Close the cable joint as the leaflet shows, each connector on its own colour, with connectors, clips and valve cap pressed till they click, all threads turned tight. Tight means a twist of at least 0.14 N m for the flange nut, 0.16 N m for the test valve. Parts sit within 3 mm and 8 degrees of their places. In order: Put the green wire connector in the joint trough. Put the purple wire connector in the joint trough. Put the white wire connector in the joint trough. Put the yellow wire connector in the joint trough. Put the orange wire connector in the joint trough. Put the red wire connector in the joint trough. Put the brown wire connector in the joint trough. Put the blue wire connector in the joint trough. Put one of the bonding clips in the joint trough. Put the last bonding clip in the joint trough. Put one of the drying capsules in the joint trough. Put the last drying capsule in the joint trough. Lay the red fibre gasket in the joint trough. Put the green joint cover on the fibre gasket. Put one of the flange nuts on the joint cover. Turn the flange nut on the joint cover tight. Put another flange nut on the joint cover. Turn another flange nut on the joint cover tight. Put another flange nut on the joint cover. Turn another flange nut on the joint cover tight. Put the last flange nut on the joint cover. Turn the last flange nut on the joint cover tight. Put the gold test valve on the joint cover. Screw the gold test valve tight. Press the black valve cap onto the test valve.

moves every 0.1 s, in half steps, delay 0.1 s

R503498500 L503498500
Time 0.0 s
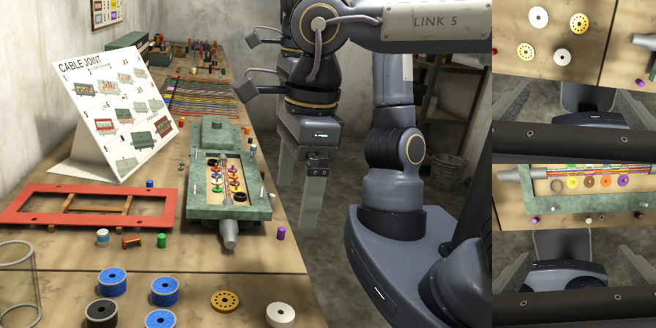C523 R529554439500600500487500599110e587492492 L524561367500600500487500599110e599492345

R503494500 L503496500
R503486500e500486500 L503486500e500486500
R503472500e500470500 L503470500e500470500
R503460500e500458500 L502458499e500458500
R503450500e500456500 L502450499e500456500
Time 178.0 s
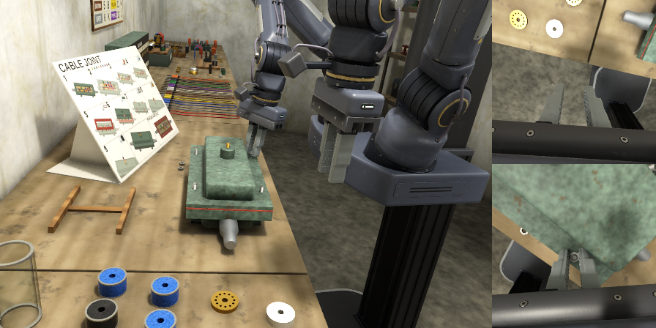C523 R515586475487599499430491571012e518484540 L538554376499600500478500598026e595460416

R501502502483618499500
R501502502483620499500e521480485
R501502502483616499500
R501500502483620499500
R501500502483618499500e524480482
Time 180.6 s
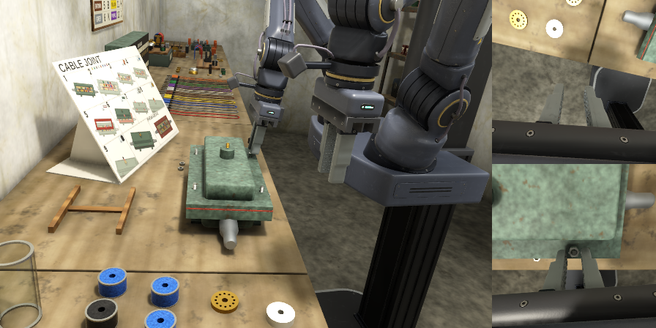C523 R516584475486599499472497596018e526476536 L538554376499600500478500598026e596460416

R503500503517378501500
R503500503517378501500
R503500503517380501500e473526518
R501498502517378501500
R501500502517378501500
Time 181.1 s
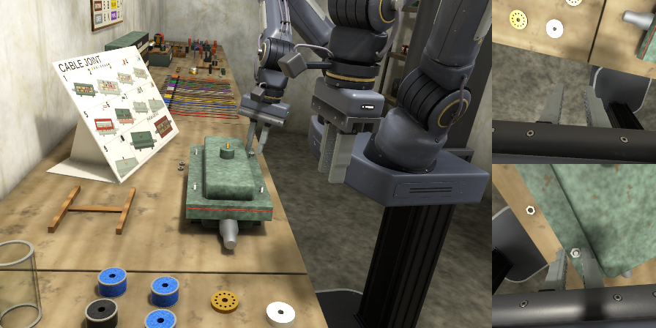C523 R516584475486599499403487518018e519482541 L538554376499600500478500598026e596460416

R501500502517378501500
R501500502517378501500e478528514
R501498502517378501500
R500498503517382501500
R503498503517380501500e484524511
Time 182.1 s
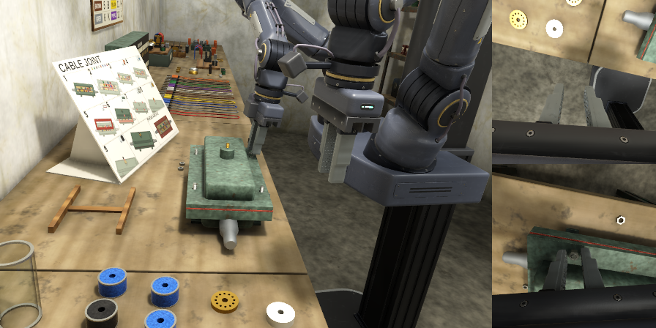C523 R516584475486599499544506410018e510494546 L538554376499600500478500598026e596460416

R498510501503476500500
R497512500
R499508498500498500500
R499502498500500500492
hold
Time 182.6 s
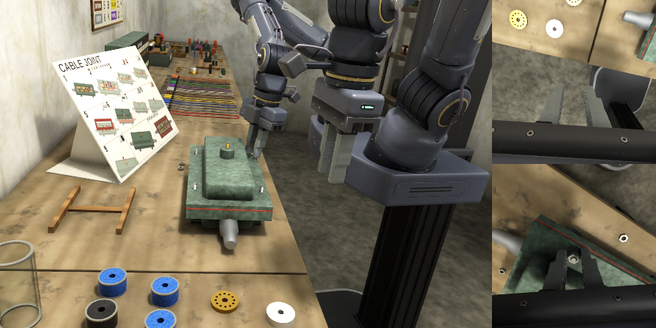C523 R516586475486599499565508425018e509497546 L538554376499600500478500598026e595460416

hold
R500498503
hold
hold
hold
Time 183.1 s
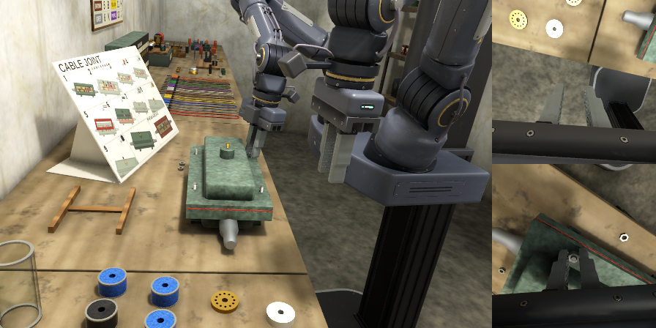C523 R515586475486599499565508424013e509497546 L538554376499600500478500598026e595460416

hold
R501498502493548501500
R501498502486598499500e509486495
R501498502483620499500
R501498502483620499500e510482494
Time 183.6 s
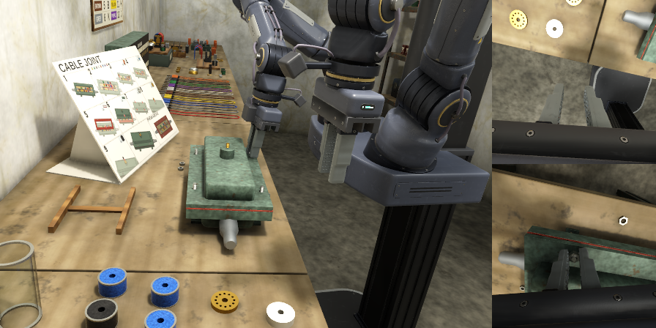C523 R515587475487599499526503403013e510495545 L538554376499600500478500598026e595460416

R501498502484620500500
R501498502483620499500
R501498502483620499500e513480494
R501498502482622500500
R501498502483620502500
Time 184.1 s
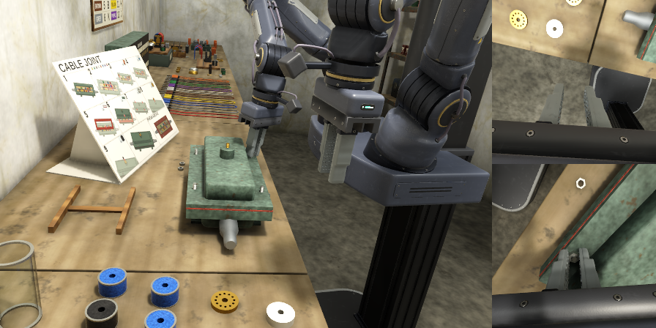C523 R515587475487599499427490433013e513490543 L538554376499600500478500598026e595460416

R501498502482622500500e515478490
R501496502483622499500
R503496503483622499500
R503496503483622499500e521478487
R503496503483622499500
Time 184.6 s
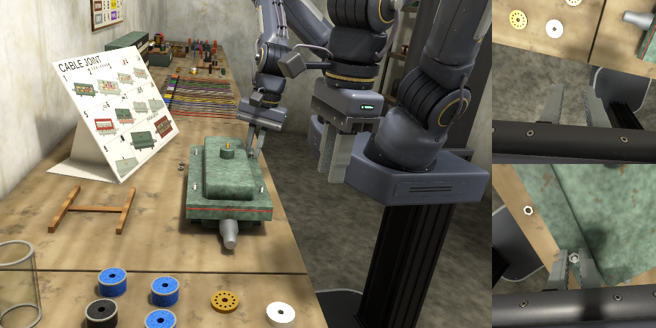C523 R515587475486599499408488536013e518484540 L538554376499600500478500598026e595459416

R503496503483618499500
R503496503484620500500e523478483
R503496503484620500500
R503498503483620499500
R501498502483620499500
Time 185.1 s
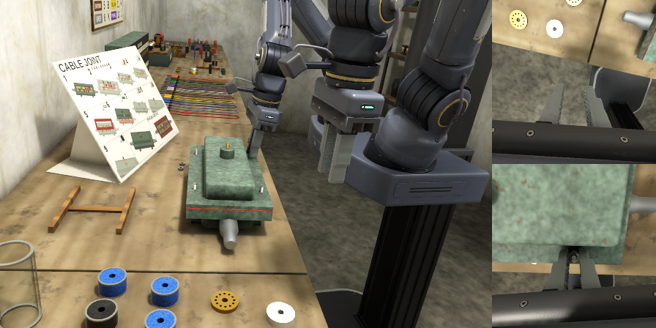C523 R515587475486599499489499599012e524478536 L538554376499600500478500598026e596460416

R501498502483622499500e524482482
R501496502482622500500
R501496502482622500500
R501498502482622500500
R501498502484612500505e547476465
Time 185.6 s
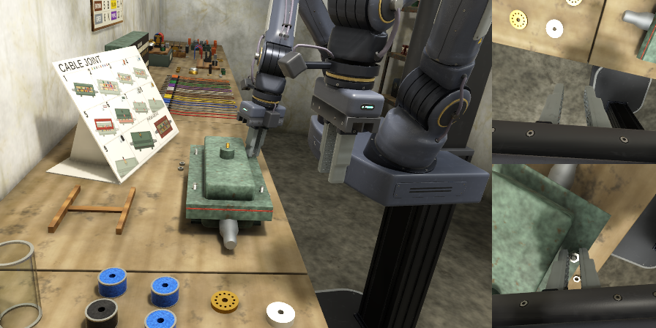C523 R515587475486599499584512553013e531473530 L538554376499600500478500598026e596460416

R501496502490570501500e542480469
R501496502496526501500
hold
R501496502498500501500
hold
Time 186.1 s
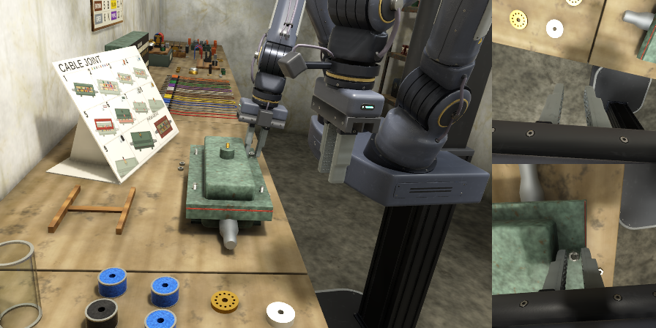C523 R515586475486599499598514513018e538469525 L538554376499600500478500598026e596460416

hold
hold
R504492499503476500500e509494495
R506486498506450500500e508494501
R506486500511418501500e492500515
R504492507514394501500e474508528
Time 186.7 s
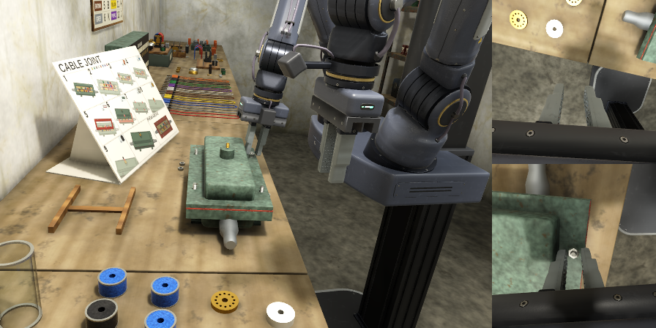C523 R516585474486599499594514530018e540468525 L538554376499600500478500598026e595460416

R502496509517380501500e466514531
R502498506517380501500e467518526
R503498503517378501500
R501498502517380501500
R501500502517378501500
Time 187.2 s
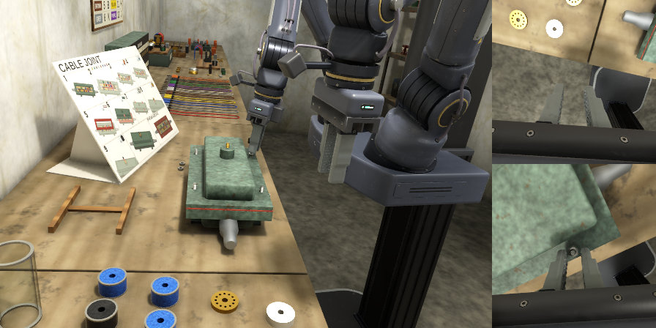C523 R516584475486599499522504597018e533471532 L538554376499600500478500598026e595460416

R501500502517380501500e467524520
R501500502517378501500
R501498502517378501500
R503498503517378501500
R503500503515380503500e472524519
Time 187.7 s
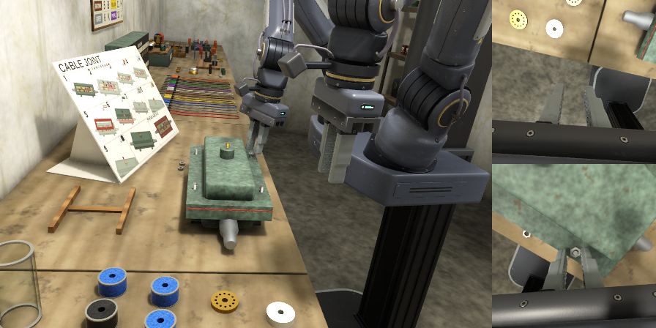C523 R516584475486599499423490563018e525476537 L538554376499600500478500598026e595460416

R501500502517378501500
R501500502517378501500
R501498502517380501500
R503500503517380501500e479526515
R501500502517380501500
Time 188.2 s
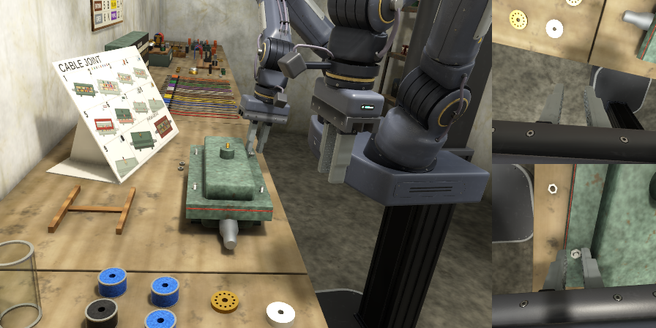C523 R516584475486599499410487458018e519482541 L538554376499600500478500598026e595460416

R500498503517378501500
R501498502517378501500e479524513
R503500503517378501500
R504500505517376501500
R502500506514386501500e485524513
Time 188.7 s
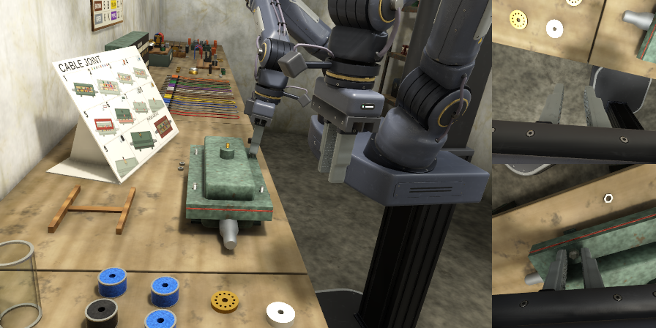C523 R516584475486599499497499400018e514489544 L538554376499600500478500598026e595460416

R501504504511412501500
R500508503507446499500
R498508501503474500500
R498510501
R500508500
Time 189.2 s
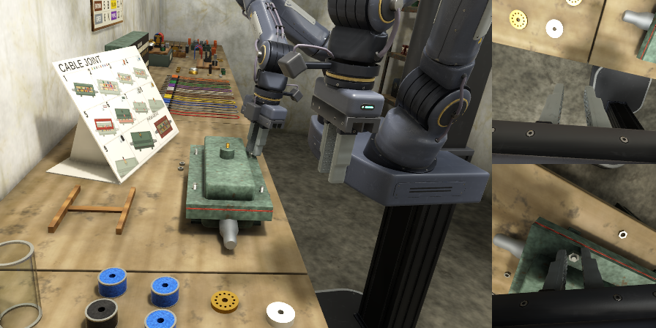C523 R516585476486599499560507420018e511493546 L538554376499600500478500598026e595460416

R499502498500500500492
hold
hold
R501498502
hold
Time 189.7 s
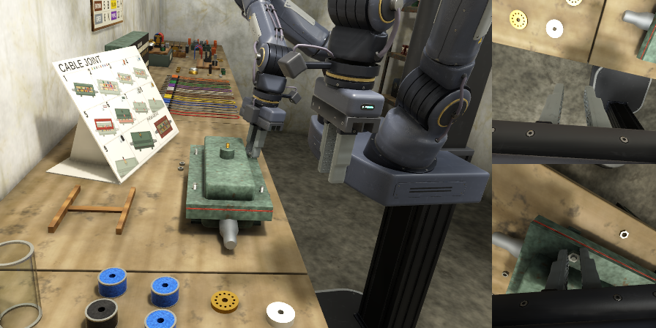C523 R515586475486599499560508421013e510494545 L538554376499600500478500598026e596460416

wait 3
R501498502493548501500
R501498502486598499500e509486495
R501498502483620499500
R501498502483622499500
R501498502483622499500e515480490
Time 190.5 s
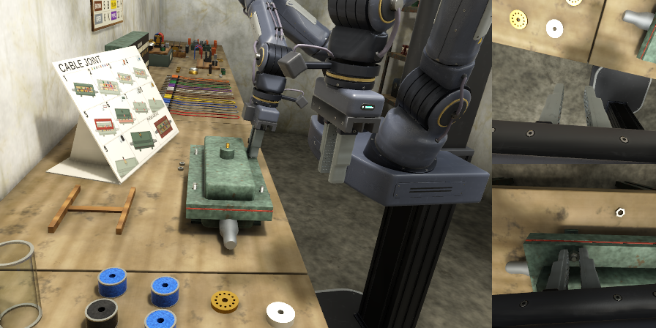C523 R515586475487599499509500400012e512491544 L538554376499600500478500598026e596460416

R501498502483620499500
R501498502483622499500
R501498502484622500500e516478489
R501498502484622500500
R501498502482622500500
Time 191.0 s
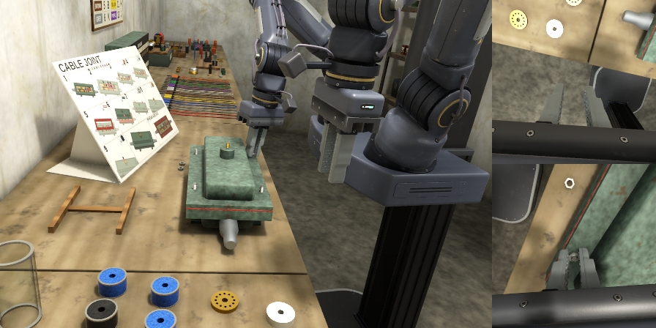C523 R515586475487599499415488448013e517485541 L538554376499600500478500598026e596460416

R501498502482624500500
R503498503482624500500e520478486
R503498503483622499500
R503498503483624499500
R503498503483622499500
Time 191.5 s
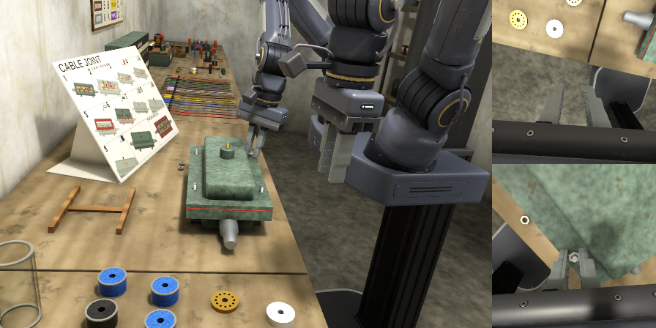C523 R515586475486599499416489553012e522479537 L538554376499600500478500598026e595460416

R503498503483620499500e525480484
R503498503483624499500
R501498502483622499500
R501498502483622499500e527482479
R501498502482622500500
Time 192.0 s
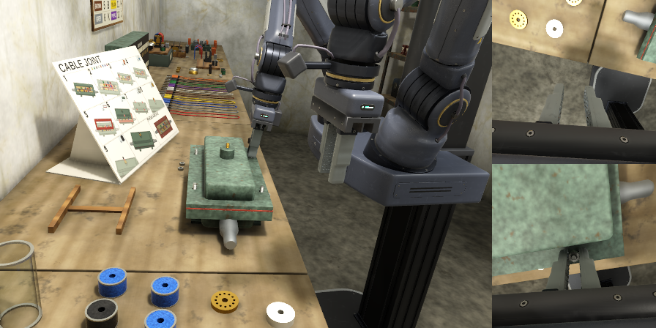C523 R515586475486599499511502599012e530473531 L538554376499600500478500598026e596460416

R501498502482620500500
R501498502483620499500e530484477
R501498502483622499500
R501498502484616500505e557480456
R501498502489572502500e554482459
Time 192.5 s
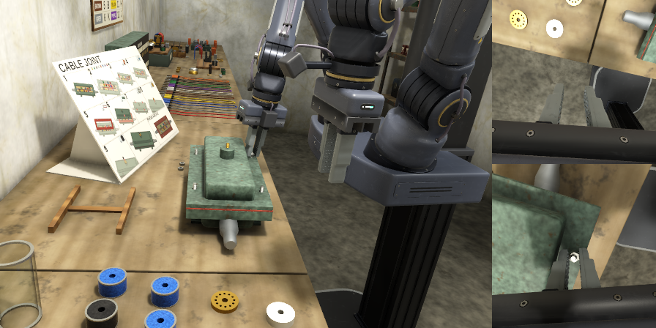C523 R515587475487599499594513533013e538469525 L538554376499600500478500598026e595460416

hold
R501498504
R500498506500500500500
hold
hold
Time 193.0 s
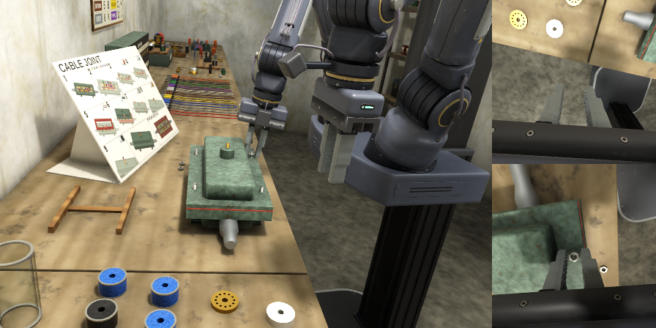C523 R515586475486599499599514501018e545467520 L538554376499600500478500598026e595460416

hold
hold
R503490500503476500500e512496495
R503484497506450500500e508494503
R507484499511418501500e490498519
R507492505514398501500e472506529
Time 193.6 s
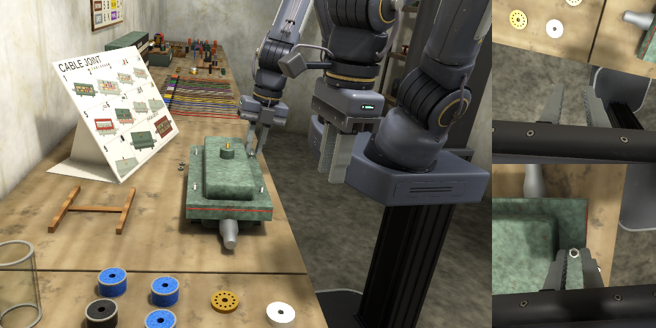C523 R516584475486599499596514525018e546466520 L538554376499600500478500598026e595460416

R505498506517388501500e467510529
R501498504517384501500
R501498502517384501500
R501498502514384501500
R503500503514386501500
